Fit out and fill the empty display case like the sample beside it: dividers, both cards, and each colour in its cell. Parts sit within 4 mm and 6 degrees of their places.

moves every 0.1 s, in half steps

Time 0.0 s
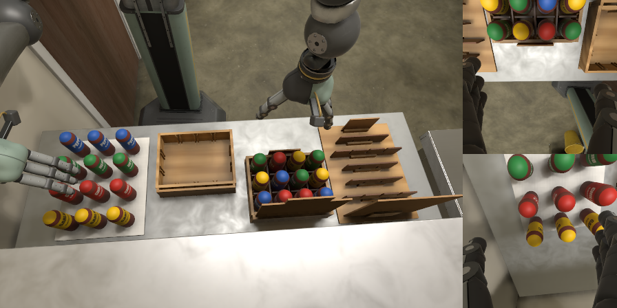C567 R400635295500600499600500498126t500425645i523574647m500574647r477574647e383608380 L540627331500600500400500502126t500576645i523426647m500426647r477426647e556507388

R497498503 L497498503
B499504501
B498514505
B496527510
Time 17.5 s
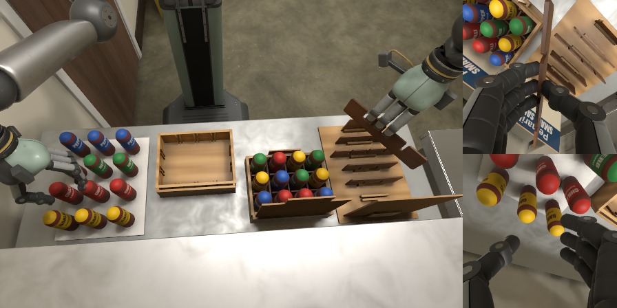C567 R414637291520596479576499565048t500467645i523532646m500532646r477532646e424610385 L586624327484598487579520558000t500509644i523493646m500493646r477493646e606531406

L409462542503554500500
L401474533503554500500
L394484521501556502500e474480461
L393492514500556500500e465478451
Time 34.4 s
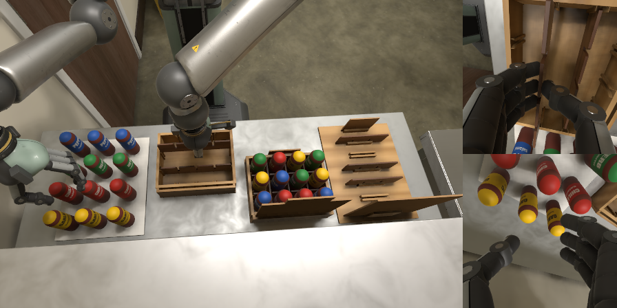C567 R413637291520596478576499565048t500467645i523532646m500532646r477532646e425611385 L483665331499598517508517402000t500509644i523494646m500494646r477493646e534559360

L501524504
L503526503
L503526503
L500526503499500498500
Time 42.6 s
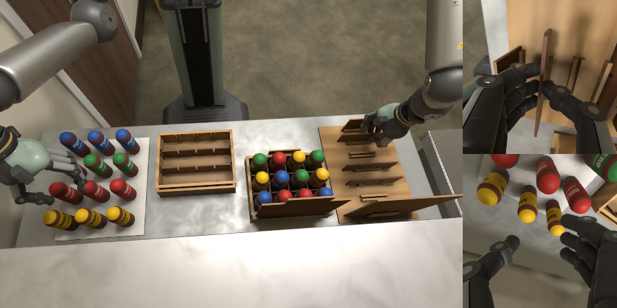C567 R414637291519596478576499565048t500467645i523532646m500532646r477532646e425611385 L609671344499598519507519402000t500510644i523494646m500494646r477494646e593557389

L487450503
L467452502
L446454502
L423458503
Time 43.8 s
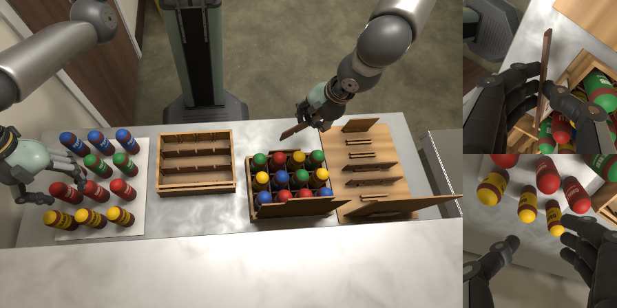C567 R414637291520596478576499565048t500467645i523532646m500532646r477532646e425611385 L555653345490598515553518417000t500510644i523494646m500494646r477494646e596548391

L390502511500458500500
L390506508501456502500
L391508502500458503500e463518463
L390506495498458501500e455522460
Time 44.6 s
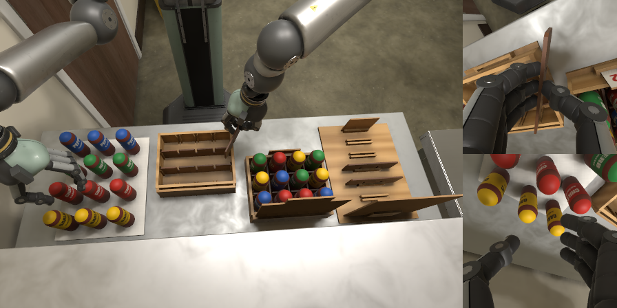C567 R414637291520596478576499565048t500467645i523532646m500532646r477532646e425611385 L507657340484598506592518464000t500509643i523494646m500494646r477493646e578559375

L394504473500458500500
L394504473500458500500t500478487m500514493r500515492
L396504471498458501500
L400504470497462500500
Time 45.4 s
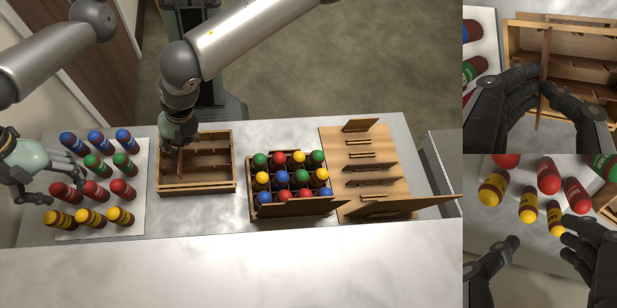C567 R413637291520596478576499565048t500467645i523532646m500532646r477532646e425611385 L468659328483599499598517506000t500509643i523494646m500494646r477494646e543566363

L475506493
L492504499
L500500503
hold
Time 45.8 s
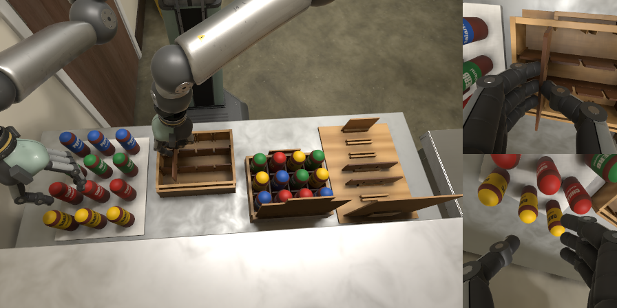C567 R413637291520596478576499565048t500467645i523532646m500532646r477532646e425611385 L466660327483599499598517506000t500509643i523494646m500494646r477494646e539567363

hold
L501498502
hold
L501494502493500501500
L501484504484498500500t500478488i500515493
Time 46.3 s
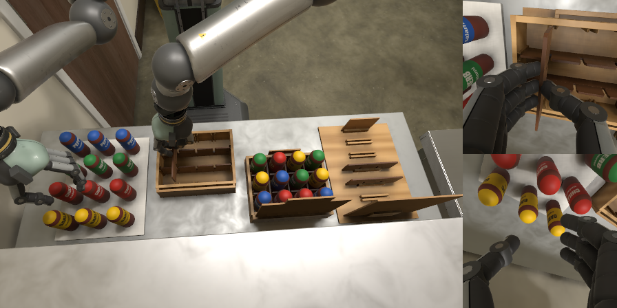C567 R413637290520596479576499565048t500467645i523532646m500532646r477532646e425611385 L466660327483598495598517506000t500509643i523494646m500494646r477494646e540567363

L504486505484496500500
L503500503
L503510503
hold
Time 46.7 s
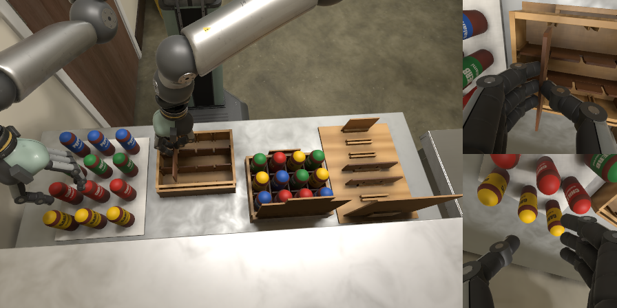C567 R414637291520596478576499565048t500467645i523532646m500532646r477532646e425611385 L467660327483598490598518506000t500509643i523494647m500494646r477494646e543567364

hold
hold
hold
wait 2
L504498502
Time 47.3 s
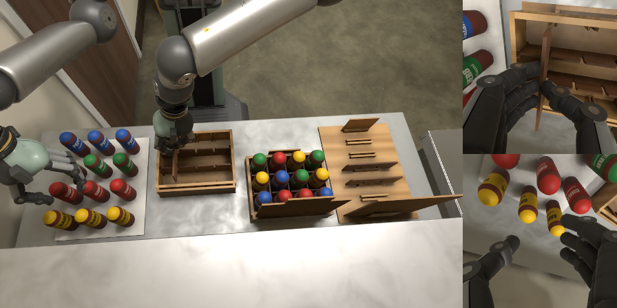C567 R413637291520596478576499565048t500467645i523532646m500532646r477532646e425611385 L467660327483598490598518506000t500509643i523494647m500494646r477494646e543568364

hold
Lt500479489
hold
hold
L498504504
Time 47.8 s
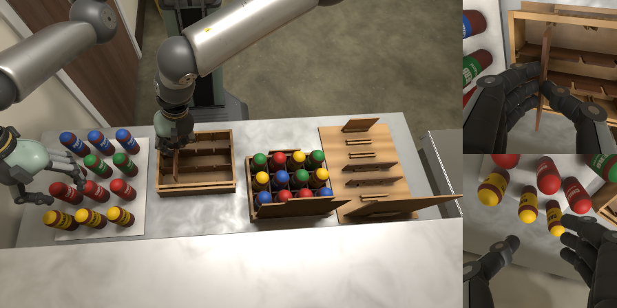C567 R413637291520596478576499565048t500467645i523532646m500532646r477532646e425611385 L467660327483598490598518506000t500509643i523494647m500494646r477494646e543567364

L497510505
L500512506
L501514504497500500500
L501518502
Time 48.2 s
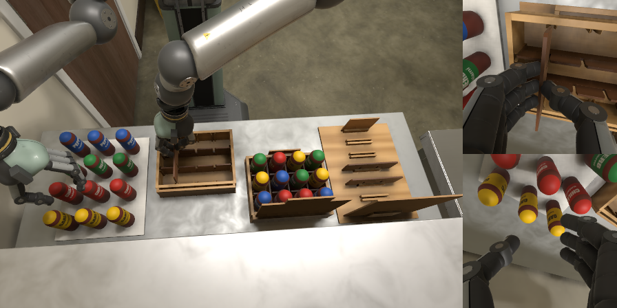C567 R413637291520596478576499565048t500467645i523532646m500532646r477532646e425611385 L466663328483598489598518506000t500509643i523494647m500494646r477494646e543569364

L501522502
L501524502
L500526503
L500526503
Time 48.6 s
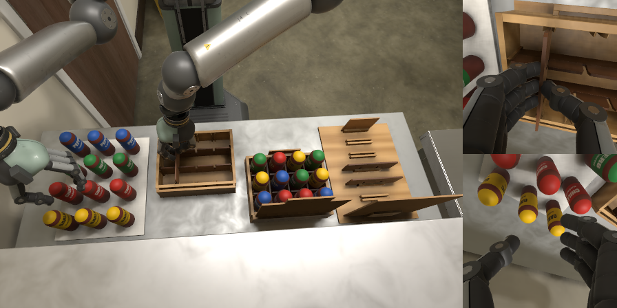C567 R413637291520596478576499565048t500467645i523532646m500532646r477532646e425611385 L467669328483598489598518506000t500509643i523494647m500494646r477494646e541572365

L501526504
L501522502
L503522503
L501518504
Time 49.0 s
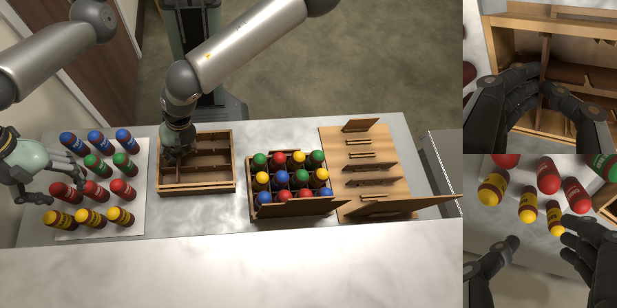C567 R413637291520596478576499565048t500467645i523532646m500532646r477532646e425611385 L467675328483598489598518506000t500509643i523494647m500494646r477494646e540575366

L501512502
L501504502
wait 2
Lt500489495i500508496m500508496r500508496
Lt500501500i500501500m500501500r500501500
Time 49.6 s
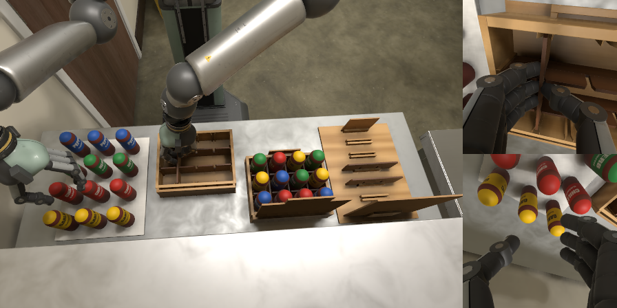C567 R414637291520596478576499565048t500467645i523532646m500532646r477532646e425611385 L467675328483598489598518506000t500510644i523494646m500493646r477493646e540576366

Li500499500m500499500r500499500
L503500503
Lt500500499i500499500m500499500r500499500
L500496503t500501500i500499500m500499500r500499500
L500484503t500505500i500495500m500495500r500495500
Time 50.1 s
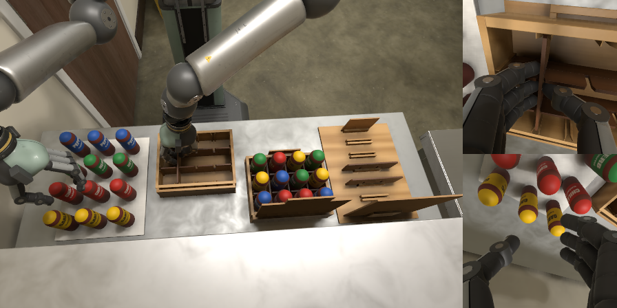C567 R413637290520596478576499565048t500467645i523532646m500532646r477532646e425611385 L467676328483598489598518506003t500512644i523492647m500492647r477491647e540576366

L503472503t500507501i500493500m500493500r500493500e503480492
L511470501m500494500r500495500
L523474502t500503501r500497500
L540474500t500500501m500499500
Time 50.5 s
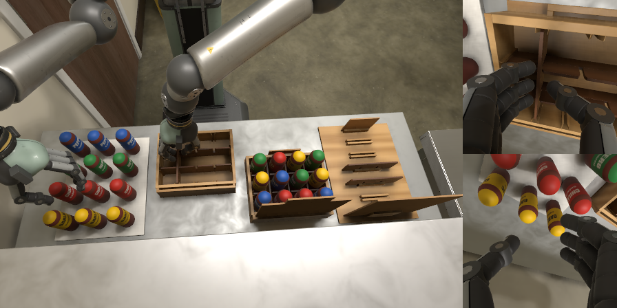C567 R413637291520596478576499565048t500467645i523532646m500532646r477532646e425611385 L469670328483598489598518506015t500518644i523486647m500485647r477486647e543572365

L558470500
L574466499
L587460499
L597456498
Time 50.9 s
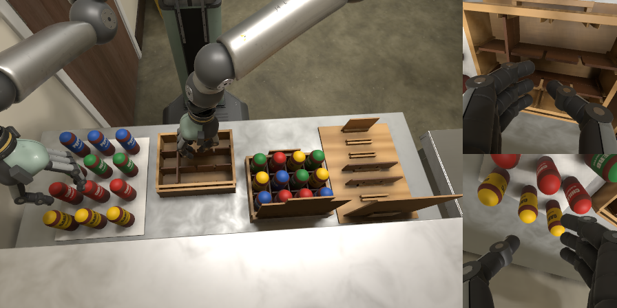C567 R414637290520596479576499565048t500467645i523532646m500532646r477532646e425611385 L484663327483598489598518506014t500517645i523485647m500485647r477485647e558568368

L602456499502496499500
L602458499503478500500e575468528
L602460499503458500500e571472533
L600460496503450500500e567476537
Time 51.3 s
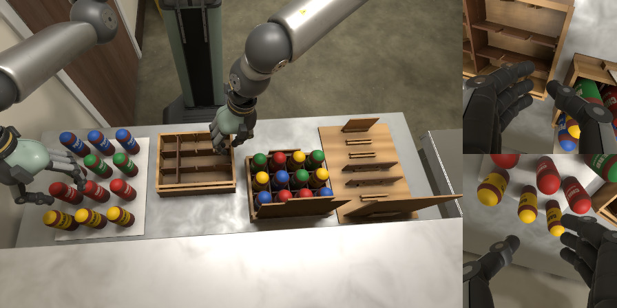C567 R414637291520596479576499565048t500467645i523532646m500532646r477532646e425611385 L506654327485598487596518522014t500517645i523485647m500485647r477485647e576561375

L601462494504448502500
L603464493506448500500
L604464492503446500500
L604470492503446500500
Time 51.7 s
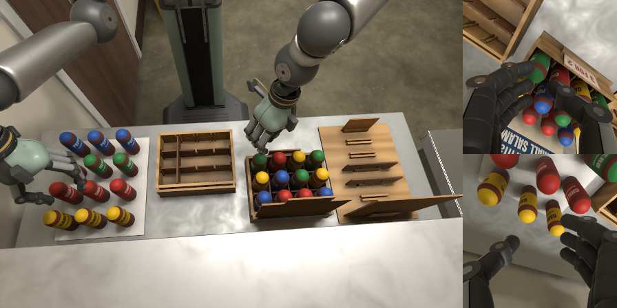C567 R414637291520596478576499565048t500467645i523532646m500532646r477532646e425611385 L526647325489598485582518554014t500517645i523485647m500485647r477485647e588557384

L607478492504448502500
L604490492503450503500e534490536
L608500493501448502500e530492535
L605512496501448502500e525498531
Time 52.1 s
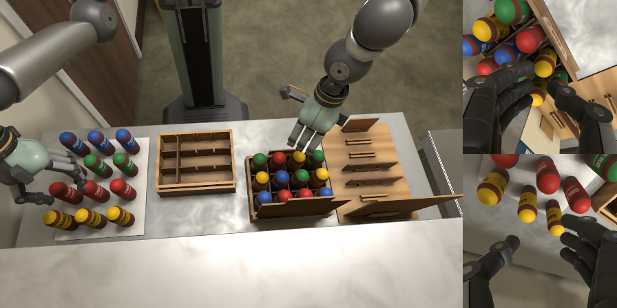C567 R414637291520596478576499565048t500467645i523532646m500532646r477532646e425611385 L552644323494598483550518585014t500517645i523485647m500485647r477485647e597554393

L605522496501448502500
L601528497501448502500
L601532497501448502500
L598538497500452503500
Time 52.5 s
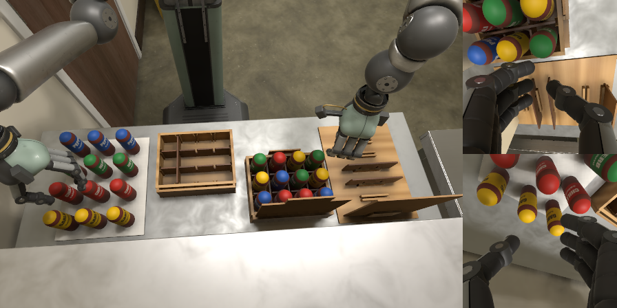C567 R414637291520596478576499565048t500467645i523532646m500532646r477532646e425611385 L575650322499599483513517598014t500517645i523485647m500485647r477485647e601556400

L597540498500458503500
L589536499498476501500
L581532499
L565528502
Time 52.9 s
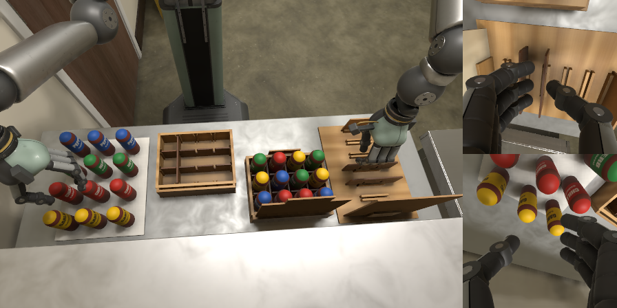C567 R414637291519596478576499565048t500467645i523532646m500532646r477532646e425611385 L596659321500599483493517598014t500517645i523485647m500485647r477485647e602559402

L551524501e492504488
L531518499
L516512500
L504508505
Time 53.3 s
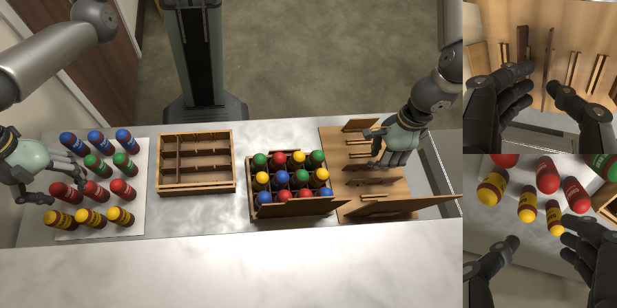C567 R414637291519596478576499565048t500467645i523532646m500532646r477532646e425611385 L604663321500598483494517598014t500517645i523485647m500485647r477485647e601560401

hold
hold
hold
L498498501
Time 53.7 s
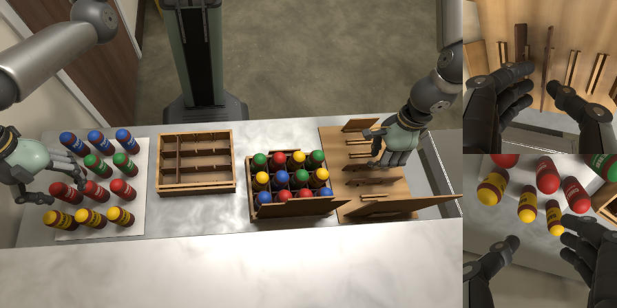C567 R414637291519596478576499565048t500467645i523532646m500532646r477532646e425611385 L604664321501598483494517598014t500517645i523485647m500485647r477485647e601561401

L498500501
L494514502502500499500
L493530501
L493538501
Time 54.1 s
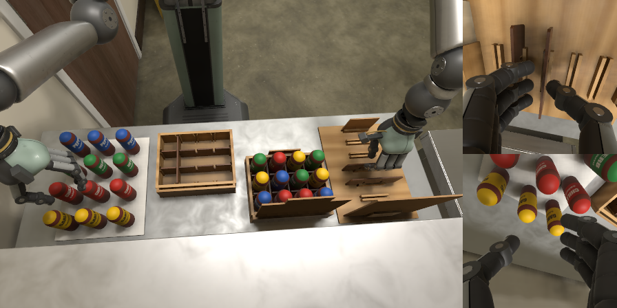C567 R414637291520596478576499565048t500467645i523532646m500532646r477532646e425611385 L604669321501599483494517598014t500517645i523485647m500485647r477485647e600562399

L494538502
L498532504
L498524504
L497510503
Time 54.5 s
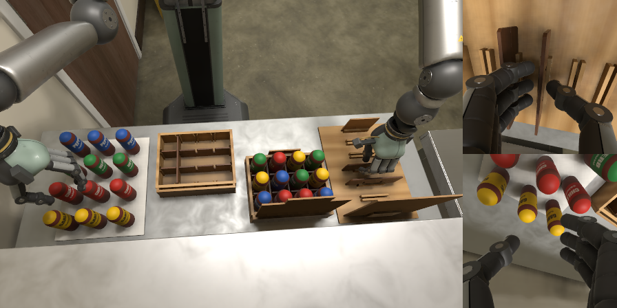C567 R414637291519596478576499565048t500467645i523532646m500532646r477532646e425611385 L604675321501599483494517598014t500517645i523485647m500485647r477485647e597566398

hold
hold
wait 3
L496496501
hold
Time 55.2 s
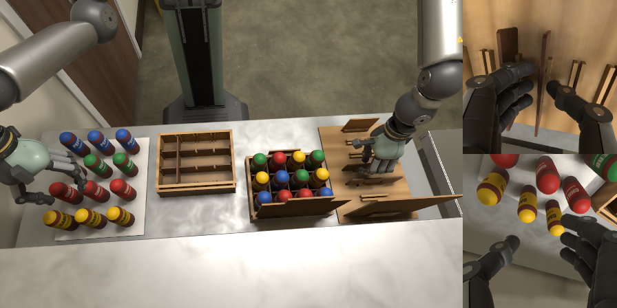C567 R414637291519596478576499565048t500467645i523532646m500532646r477532646e425611385 L603676321501599483494517598014t500517645i523485647m500485647r477485647e597567398

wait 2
L497498503t500496500i500505500m500504500r500504500
L498500504t500494500i500506500m500505500r500505500
Li500506500m500506500r500505500
Lt500494500i500506500m500506500r500506500
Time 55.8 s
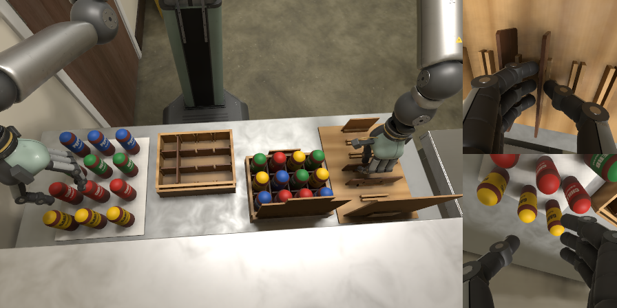C567 R414637291519596478576499565048t500467645i523532646m500532646r477532646e425611385 L603676321501599483494517598006t500513645i523490647m500489647r477489647e597567398

Lt500494500i500506500m500506500r500506500
Lt500499500m500505500r500506500
Lt500490495i500506497m500505497r500504497
Lt500480489i500510494m500509495r500509495
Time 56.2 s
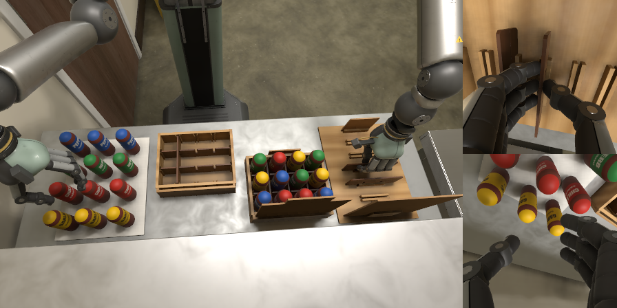C567 R414637291520596478576499565048t500467645i523532646m500532646r477532646e425611385 L603676321501599483494517598000t500511646i523493648m500493647r477493647e597567398

Lt500473483i500513492m500513493r500512493
Lt500474484
Li500514494r500513494
L496494501m500514494
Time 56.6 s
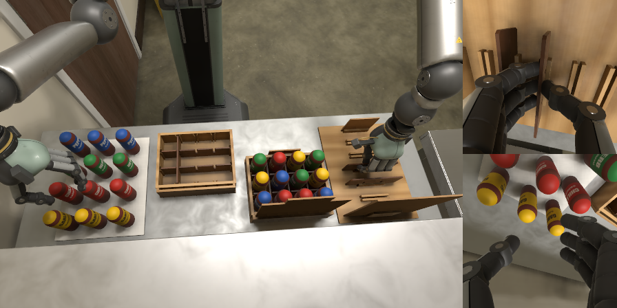C567 R414637291519596478576499565048t500467645i523532646m500532646r477532646e425611385 L603676321501599483494517598000t500509644i523493646m500493646r477493646e597567398

L497478503
L497460503
L497444503
L493432501
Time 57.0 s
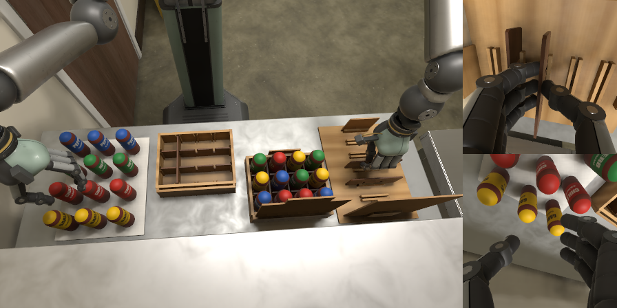C567 R414637291519596478576499565048t500467645i523532646m500532646r477532646e425611385 L603669321501599483494517598000t500509644i523493647m500493647r477493646e600563400

L480418501
L463410503
L446412505500502500500e509462498
L432420504500506500500
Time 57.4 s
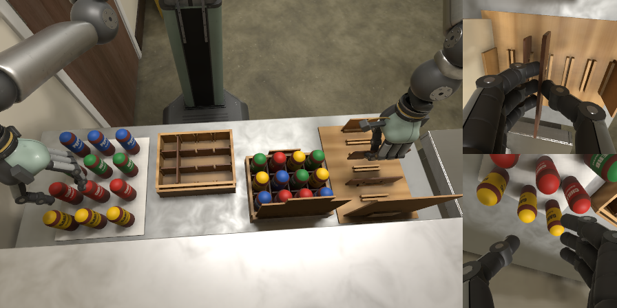C567 R414637291520596479576499565048t500467645i523532646m500532646r477532646e425611385 L596651321501599483494517598000t500509644i523493647m500493647r477493646e603556403

L416430501500524500500
L409446502502540499500
L401458499502548499500
L394470497501550502500
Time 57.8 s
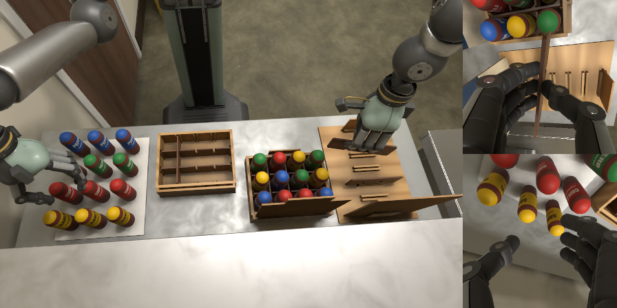C567 R414637291519596478576499565048t500467645i523532646m500532646r477532646e425611385 L577639321498599483519517597000t500509644i523493647m500493647r477493646e602552400

L395480496501548502500
L395486496500548500500
L393492495500548500500e462496451
L393498495500548500500
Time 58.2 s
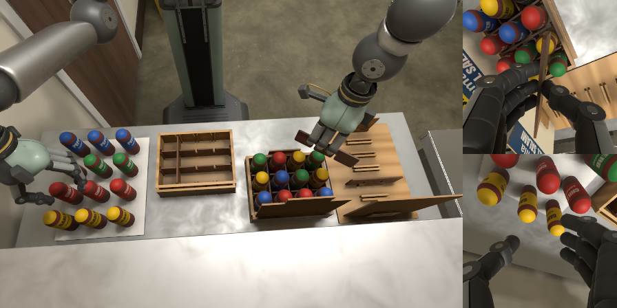C567 R414637291519596478576499565048t500467645i523532646m500532646r477532646e425611385 L554636319491599486553517583000t500509644i523493647m500493647r477493646e596551391

L391500494500548500500
L391506494500548500500
L394510497498548501500
L392512501500550503500t500476486i500515493m500514493
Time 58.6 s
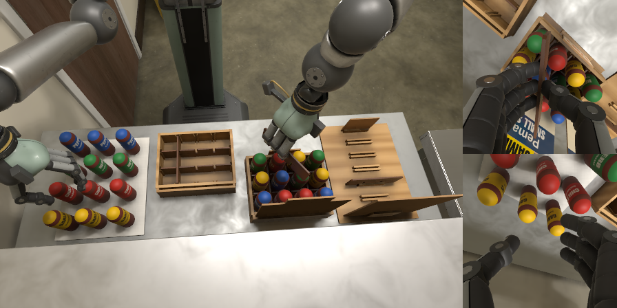C567 R414637290519596478576499565048t500467645i523532646m500532646r477532646e425611385 L531638317487599489579517559000t500509644i523493647m500493647r477493646e586553380

L395516504500550500500e431506448
L397520507500548500500e428506451
L398526514498546501500e432508458
L402532522498544501500e432516464
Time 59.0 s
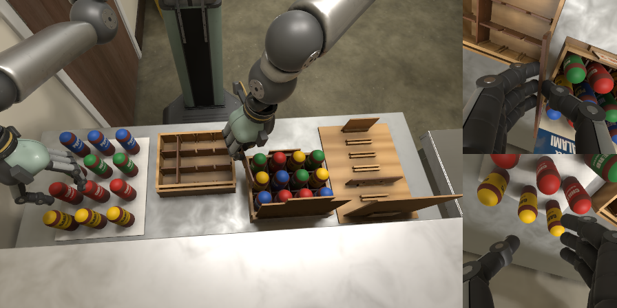C567 R414637291520596479576499565048t500467645i523532646m500532646r477532646e425611385 L508643318484599495595517526000t500509644i523494647m500493646r477493646e571554371

L407538528498536501500
L415546534500524500500
L427546535500512500500
L435542532
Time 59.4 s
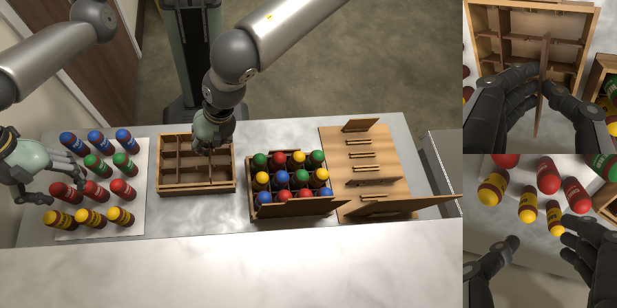C567 R414637291520596478576499565048t500467645i523532646m500532646r477532646e425611385 L489652325483599499598517506000t500509644i523494647m500493646r477493646e559560366

L447534528
L460528521
L473522515
L487518509
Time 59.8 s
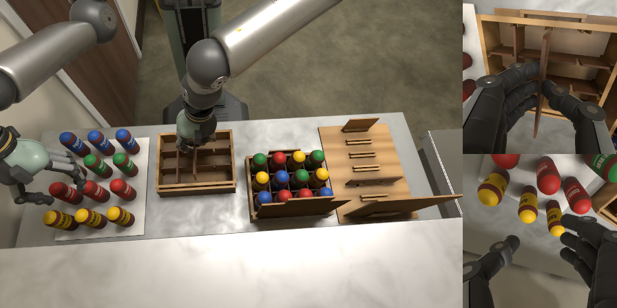C567 R413637291520596478576499565048t500467645i523532646m500532646r477532646e425611385 L480659329483599499598517506000t500509644i523494647m500493646r477493646e552565365

hold
L501502504
hold
hold
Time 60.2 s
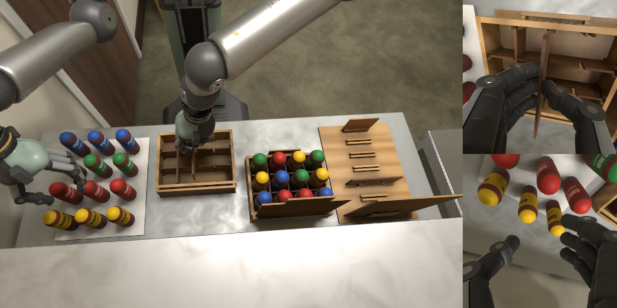C567 R414637291520596478576499565048t500467645i523532646m500532646r477532646e425611385 L479661329483599499598517506000t500509644i523494647m500493646r477493646e552566365

hold
hold
L501498502
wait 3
L503506503499498498500
L503512503
